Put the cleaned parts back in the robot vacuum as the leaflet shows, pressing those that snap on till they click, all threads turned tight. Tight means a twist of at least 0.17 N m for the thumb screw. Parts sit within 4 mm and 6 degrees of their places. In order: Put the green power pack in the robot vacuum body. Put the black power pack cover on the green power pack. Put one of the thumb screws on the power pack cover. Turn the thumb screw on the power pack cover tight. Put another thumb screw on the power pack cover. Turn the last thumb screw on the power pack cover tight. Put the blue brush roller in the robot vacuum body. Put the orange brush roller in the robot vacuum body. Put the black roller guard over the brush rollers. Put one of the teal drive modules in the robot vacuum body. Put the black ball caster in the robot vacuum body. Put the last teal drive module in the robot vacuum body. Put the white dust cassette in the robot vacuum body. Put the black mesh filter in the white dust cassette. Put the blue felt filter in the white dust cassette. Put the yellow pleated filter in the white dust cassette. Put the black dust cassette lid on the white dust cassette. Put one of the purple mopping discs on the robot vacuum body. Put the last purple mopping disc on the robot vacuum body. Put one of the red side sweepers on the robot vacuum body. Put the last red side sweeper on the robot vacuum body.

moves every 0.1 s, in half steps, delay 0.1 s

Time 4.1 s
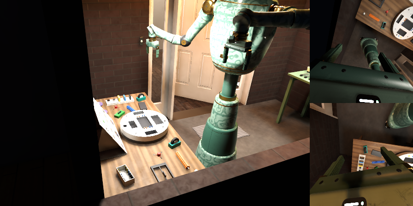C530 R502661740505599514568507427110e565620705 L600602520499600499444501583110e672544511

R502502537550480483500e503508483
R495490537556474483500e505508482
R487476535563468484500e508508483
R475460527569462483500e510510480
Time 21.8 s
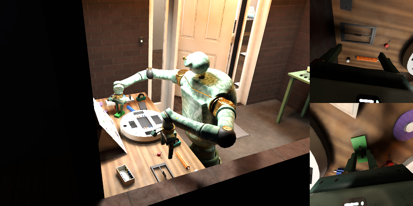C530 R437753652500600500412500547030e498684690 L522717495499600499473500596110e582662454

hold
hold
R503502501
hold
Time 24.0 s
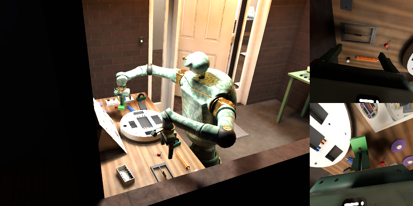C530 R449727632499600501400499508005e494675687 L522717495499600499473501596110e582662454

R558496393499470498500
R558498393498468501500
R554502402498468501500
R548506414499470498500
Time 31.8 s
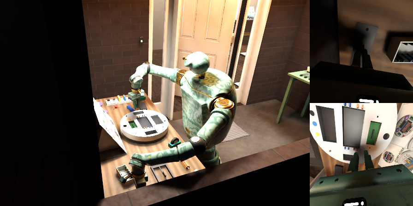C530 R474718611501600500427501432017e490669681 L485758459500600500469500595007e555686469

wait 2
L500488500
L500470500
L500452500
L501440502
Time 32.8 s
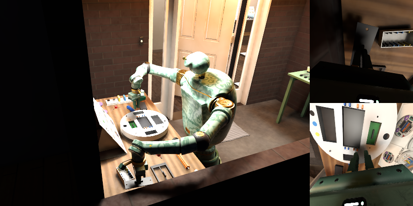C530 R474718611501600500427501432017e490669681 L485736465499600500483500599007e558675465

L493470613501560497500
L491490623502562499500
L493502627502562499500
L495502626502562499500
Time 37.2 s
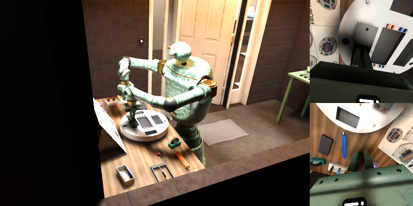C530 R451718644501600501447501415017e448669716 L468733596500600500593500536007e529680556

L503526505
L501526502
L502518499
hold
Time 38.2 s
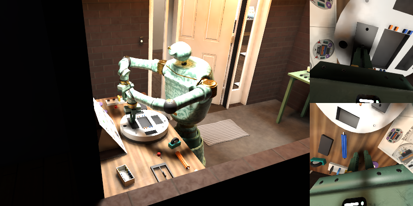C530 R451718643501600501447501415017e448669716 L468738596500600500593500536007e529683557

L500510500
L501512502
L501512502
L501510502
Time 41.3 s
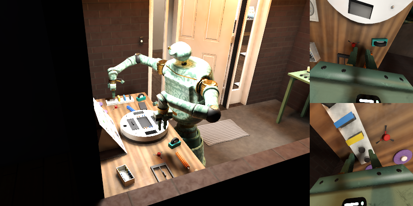C530 R419747705500600500513500401042e470673752 L521719547499600500593501536024e588672519

R500522500500498500500 L530496470
L511500490
hold
L502502499
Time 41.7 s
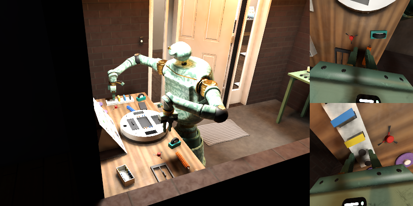C530 R419750705500600500514500401042e470674752 L525718543500600500593500536024e593672519

hold
hold
hold
R501514497
R500524496
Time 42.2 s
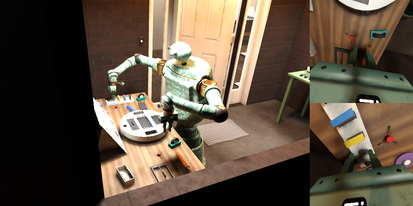C530 R418750705500600500514500401042e470674751 L525718543500600500593500536024e593672519

R501528497
R500522500
R501514502
hold
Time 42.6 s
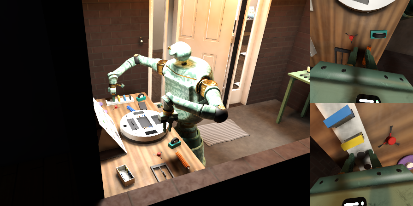C530 R418755704500600500514500401042e468675750 L525718543500600500593500536024e593672519

hold
hold
R500502500500500500492
hold
hold
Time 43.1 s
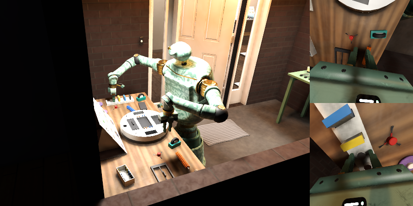C530 R418755704500600500514500401034e468675750 L525718543500600500593500536024e593672519

R500500500500500500492
hold
R502502499500500500492
R503502501
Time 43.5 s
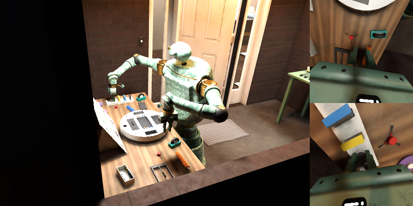C530 R418755704500600500514500401024e468675750 L525718543500600500593500536024e593672519

hold
hold
R500502500500500500492
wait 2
R500490500
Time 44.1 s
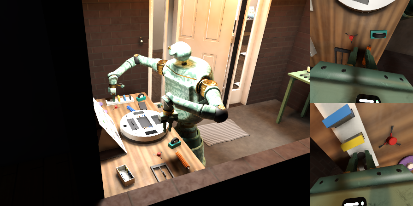C530 R419755704500600500514500401023e468675750 L525718543500600500593500536024e593672519

R500474500
R501456502
R503444501
R503430496
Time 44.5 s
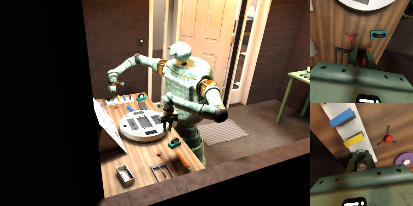C530 R419746704500600500514500401023e470673752 L525718543500600500593500536024e593672519

R506420489
R518426458
R532440427
R544464405
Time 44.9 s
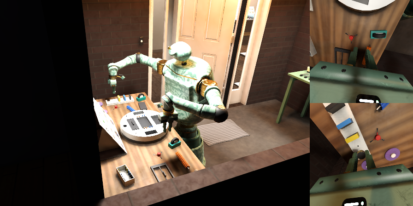C530 R422730696500600500514500401023e469672751 L525718543500600500593500536024e593672519

R549486393500500500500e459496460
R550498390e454492449
R550498390
R550500390
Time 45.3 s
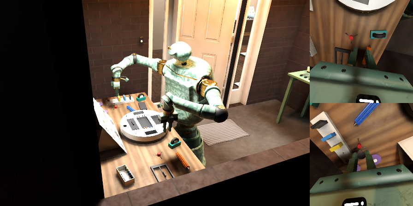C530 R433728673500600501514501401023e460671740 L525718543500600500593500536024e593672519

R552502390
R552500390497500499500
R552500390
R552502390
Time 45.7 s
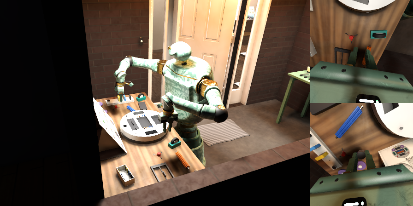C530 R444728650500600501514501401023e450671722 L525718543500600500593500536024e593672519

R551502388
R552500390
R551500392
R547506398
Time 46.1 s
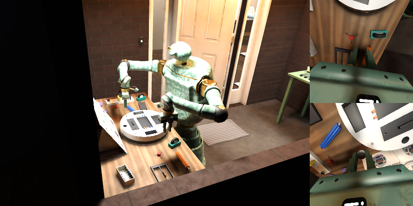C530 R455727627500600501514501401023e445672698 L525718543500600500593500536024e593672519

R544514409
R534526431
R522534452
R510536475
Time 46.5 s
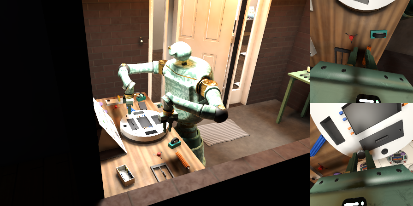C530 R462732611500600501514501401023e446675682 L525718543500600500593500536024e593672519

R506532493
R500518500
hold
R500502500
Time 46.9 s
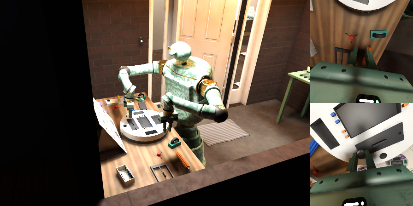C530 R463736610500600500514500401023e447678681 L525718543500600500593500536024e593672519

hold
R501502502
R501502502
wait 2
R501508502
R499516503
R499518503
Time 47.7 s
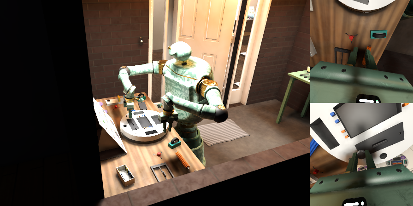C530 R463737610500600500514500401023e447679681 L525718543500600500593500536024e593672519

R499514503
R501514502500500500500
R501514502
R501512502
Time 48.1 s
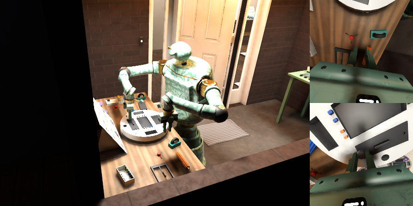C530 R463740610500600500514500401023e447680681 L525718543500600500593500536024e593672519

hold
hold
R501506502502546499500
R501506502502590499500
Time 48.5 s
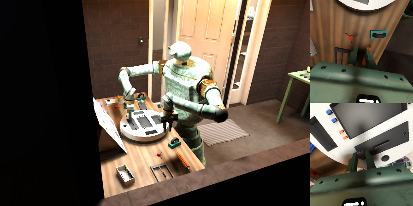C530 R463740610500600500501500400023e447681681 L525718543500600500593500536024e593672519

R501506502500608500500
R501506502500610500500
R501506502500610500500e505536502
R501506502500610500500
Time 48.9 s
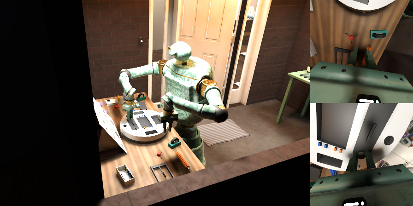C530 R463740611500600501429501429023e448686681 L525718543500600500593500536024e593672519

R501506502500612500500
R500506500498610501500
R498506501498610501500e505518502
R498506501500610500500e503508501
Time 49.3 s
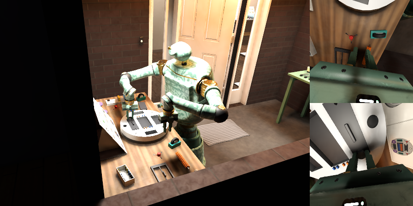C530 R463740611500600500400500503023e449692681 L525718543500600500593500536024e593672519

R498506501500612500500e502504499
R498506501500612500500e500504500
R498506501500610500500e500500500
R498506501501612502500e500498500
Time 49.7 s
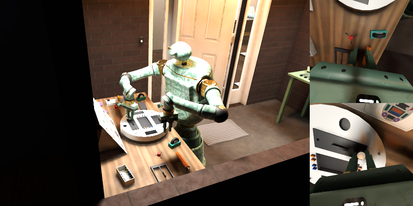C530 R463740611501600500434500575023e449692681 L525718543500600500593500536024e593672519

R496506502501610502500e500500500
R496506502500612500500e500502500
R496506502500612500500e498498501
R496506502501612502500
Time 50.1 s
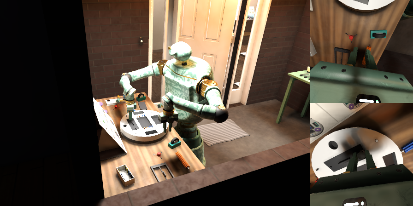C530 R463740610501600500509500600023e449692681 L525718543500600500593500536024e593672519

R496506502501610502500e503504501
R497506504500610500500e499496503
R497506504500612500500e498496501
R497506504501612502500
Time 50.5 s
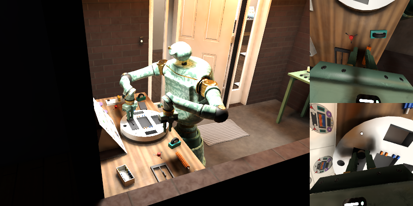C530 R463741610501600500578499562023e449692681 L525719543500600500593500536024e593672519

R497506504501610502500
R497506504500602500500
R497506504500566500500
R498506505500526500500
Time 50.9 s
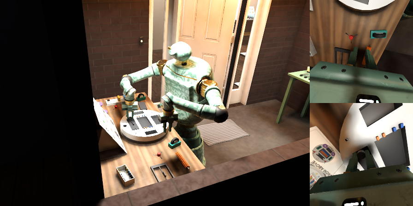C530 R463741610500600500600500499023e451697681 L525718543500600500593500536024e593672519

hold
hold
R498506505503500501510
hold
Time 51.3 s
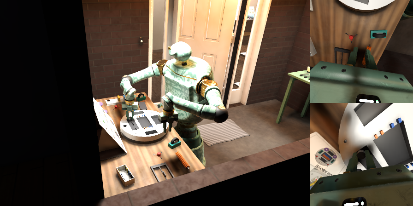C530 R463741610500600500600500497023e451697681 L525718543500600500593500536024e593672519

R498506505500502500500
hold
R502500499500500500500
hold
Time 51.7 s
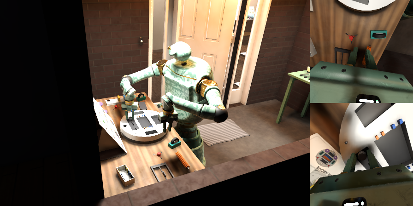C530 R462741611500600500600500497033e451697681 L525718543500600500593500536024e593672519

hold
hold
R500502500500456500500
R500502500500414500500
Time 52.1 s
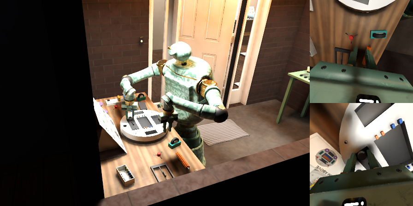C530 R462741611500600501600500509033e450696681 L525718543500600500593500536024e593672519

R501500502500398500500
R503500501500396500500
R502500499500398500500
R500502500500398500500
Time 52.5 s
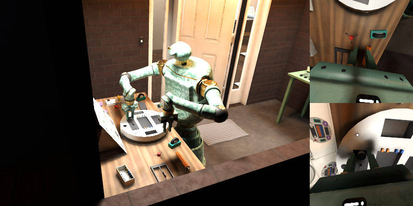C530 R463741611500600501565499576033e448690681 L525718543500600500593500536024e593672519

R500502500500396500500
R501500502500396500500
R503500501500396500500
R502500499500398500500
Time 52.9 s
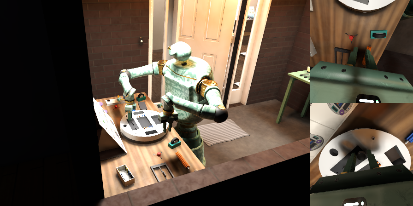C530 R463741611500600501494499600033e447684681 L525718543500600500593500536024e593672519

R500502500500398500500
R500502500500398500500
R500500500500396500500
R503500501500396500500
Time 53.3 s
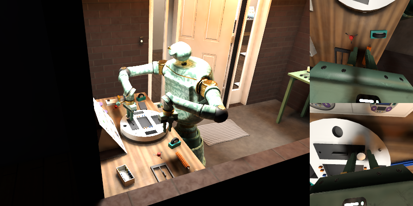C530 R462741610500600501426499567033e447678680 L525718543500600500593500536024e593672519

R503500501500398500500
R500500500500396500500
R500502500500396500500
R500502500502398499500
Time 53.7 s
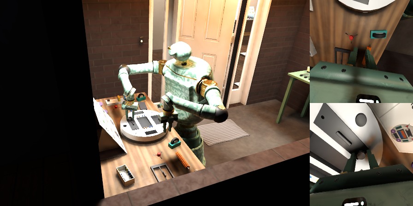C530 R463741611500600500400500496033e447673680 L525718543500600500593500536024e593672519

R500500500502398499500
R501500502500396500500
R501502502499396498500
R500500500499398498500
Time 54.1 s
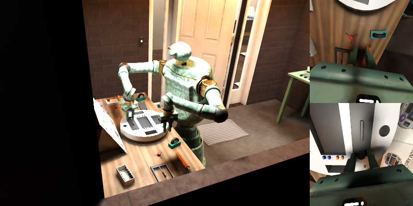C530 R463741611500600501431501428033e447668679 L525718543500600500593500536024e593672519

R502500499500398500500
R503500501500396500500
R503502501500396500500
R500502500500404500500
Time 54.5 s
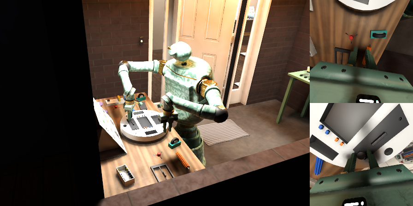C530 R463741610500600500501500400033e447665678 L525718543500600500593500536024e593672519

R500502500500438500500
hold
hold
hold
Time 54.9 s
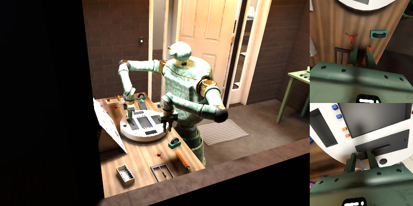C530 R463741610500600500528500404033e447663677 L525718543500600500593500536024e593672519

R501502502500500500492
hold
hold
R500500500500500500492
hold
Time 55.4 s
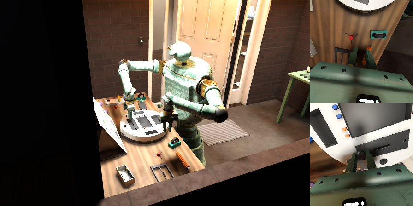C530 R463741611501600500528500404024e447663678 L525718543500600500593500536024e593672519

hold
hold
R500500500501500502492
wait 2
R500500500500544500500
